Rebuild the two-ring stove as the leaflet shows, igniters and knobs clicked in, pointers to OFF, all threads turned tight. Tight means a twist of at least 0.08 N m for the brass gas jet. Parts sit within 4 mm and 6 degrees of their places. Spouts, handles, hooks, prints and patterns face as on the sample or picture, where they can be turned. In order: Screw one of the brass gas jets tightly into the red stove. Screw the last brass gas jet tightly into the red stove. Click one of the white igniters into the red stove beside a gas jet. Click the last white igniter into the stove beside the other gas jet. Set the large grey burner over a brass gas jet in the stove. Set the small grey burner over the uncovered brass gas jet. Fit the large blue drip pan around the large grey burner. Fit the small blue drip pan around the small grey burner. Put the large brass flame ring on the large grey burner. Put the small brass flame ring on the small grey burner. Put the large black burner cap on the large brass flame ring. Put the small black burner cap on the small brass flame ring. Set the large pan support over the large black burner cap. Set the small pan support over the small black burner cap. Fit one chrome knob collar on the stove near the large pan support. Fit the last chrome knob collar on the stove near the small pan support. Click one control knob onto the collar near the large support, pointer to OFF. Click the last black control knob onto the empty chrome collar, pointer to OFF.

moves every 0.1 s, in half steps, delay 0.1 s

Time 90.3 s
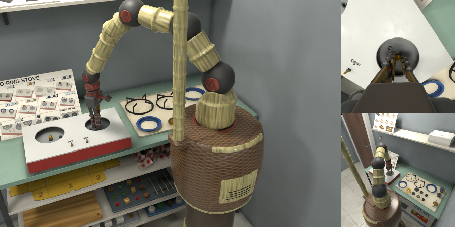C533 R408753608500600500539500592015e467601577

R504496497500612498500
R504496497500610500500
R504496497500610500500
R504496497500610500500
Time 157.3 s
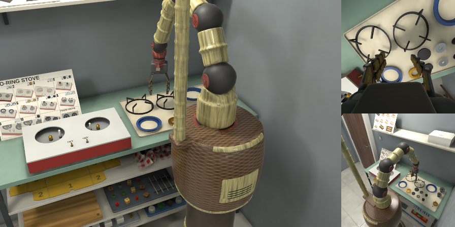C533 R486740672498600499600502500080e514589611

R592500573
R592500573
R592500573
R594502571
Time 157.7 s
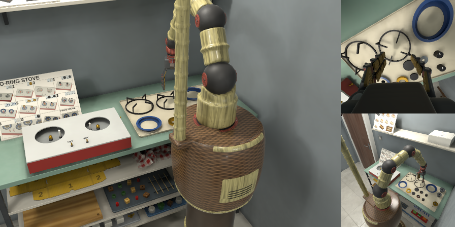C533 R505741687499600499600501500080e525594619

R594502573
R594500571
R591502569
R590500572
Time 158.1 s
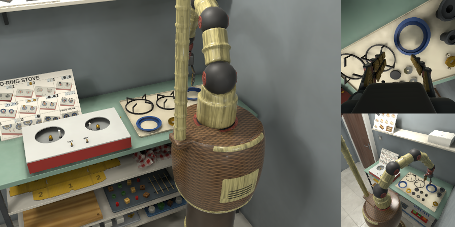C533 R526742704499600499600501500080e535600627

R590502572
R592500571
R591502569
R589504570
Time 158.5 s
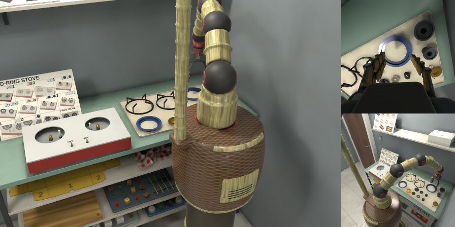C533 R545743718499600499600501500080e545609634

R585508566
R580510561
R561514546
R542518531
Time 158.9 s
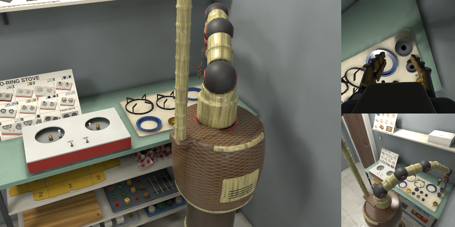C533 R563745732499600499600501500080e555622640

R521516515
R507508505
R500500498
R497498496502500500500
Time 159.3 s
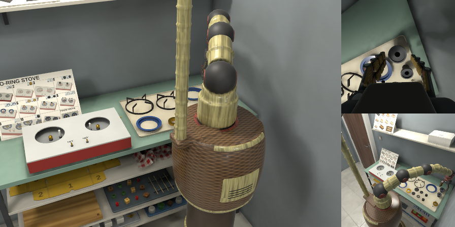C533 R567749736499600499600501500080e558630643

hold
R499496496
hold
hold
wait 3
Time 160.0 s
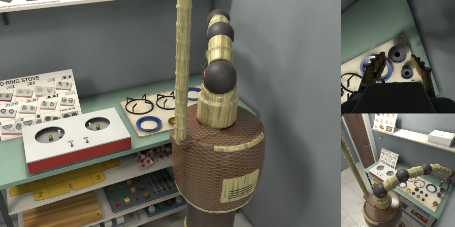C533 R567749736499600500600501500080e558630643

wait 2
R497496494
R495496495
hold
R497494496
hold
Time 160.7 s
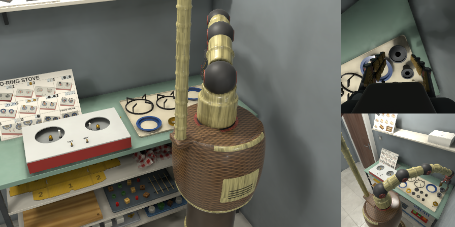C533 R566749735499600500600501500080e558629642

hold
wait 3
R499510496
R497524496500498498500
R497532494
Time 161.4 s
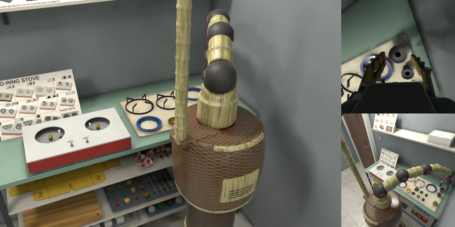C533 R566749736499600500600501500080e558630643

R497528496
R500518498502500500500
R501510496
hold
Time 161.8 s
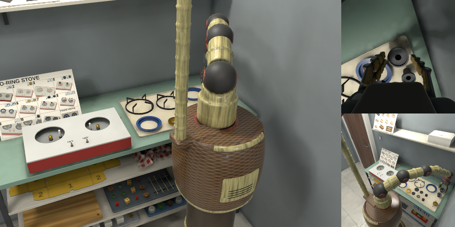C533 R566756736500600500600500501080e557635644

hold
R497496496
R497496496500500500475
hold
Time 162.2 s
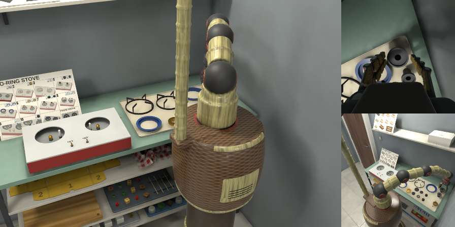C533 R566757735500600500600500501080e558635644

hold
hold
hold
R499496496
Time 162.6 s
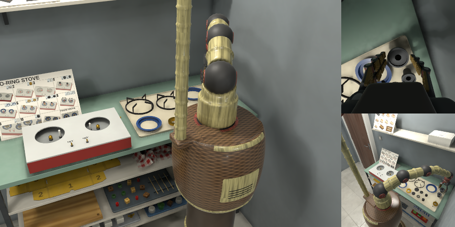C533 R566757735500600500600500501074e557635644

hold
hold
hold
hold
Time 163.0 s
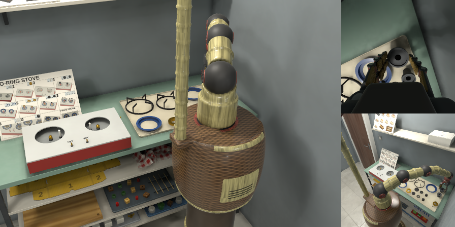C533 R566757735500600500600500501067e557635644

hold
hold
R499478496
R495458493
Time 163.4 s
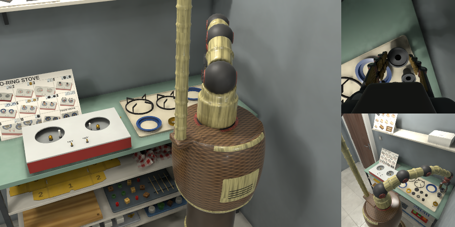C533 R566757735500600500600500501066e557635644

R477440482
R455438463
R430446445500502500500
R414458436
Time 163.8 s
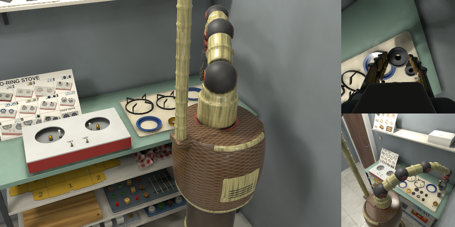C533 R562748732500600500600500501066e555624641

R405474429498504500500
R405480429498506500500
R404484427498506500500
R406484427500506500500
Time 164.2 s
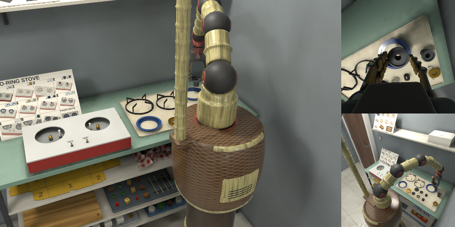C533 R541742718500600501600500497066e545610634

R404486427500508500500
R404486427498510502500
R404486427498510502500
R404486427498508500500
